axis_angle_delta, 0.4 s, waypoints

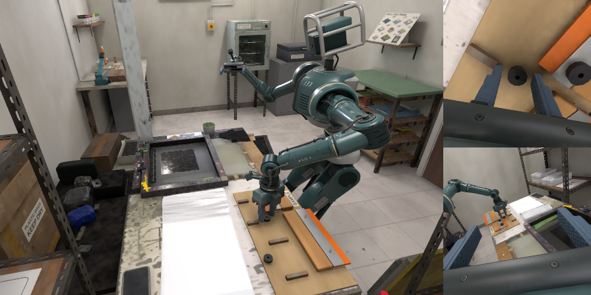R 466 -230 375, 7 100 -7, 100 -7 -5, 110. L 313 511 31, 1 1 -100, -77 -64 -1, 42. Base. Camera 406 1254 701, 7 -88 -47, -100 -7 -2

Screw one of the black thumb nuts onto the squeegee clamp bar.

right position: 0.1 0.1 0.0; rotation: -0.69 0.72 -0.01 0.1
left position: 0.0 0.0 -0.4; rotation: -0.10 0.99 0.03 0.4; gripper: 0.2
base: 0.0 0.0 0.0
